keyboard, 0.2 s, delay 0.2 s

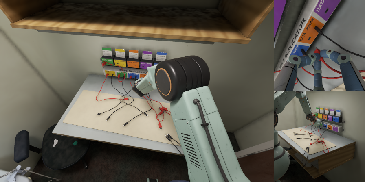R 39 629 606, 7 64 77, -3 77 -64, 6, tips 0 -6 143, 13 3 146, -14 3 146. Base. Head 8 50. Camera 1554, 0 77 64, 100 0 0

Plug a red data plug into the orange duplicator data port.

> d1 f3 w13 x6
